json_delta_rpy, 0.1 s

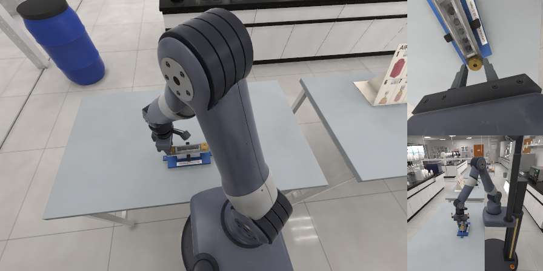R 357 244 95, 0 0 -100, -99 12 0, 38. Base. Head -7 58. Camera 9 146 735, 52 -6 -85, -12 -99 0

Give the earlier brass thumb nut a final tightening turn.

{"arm": {"grip": 0.46}}
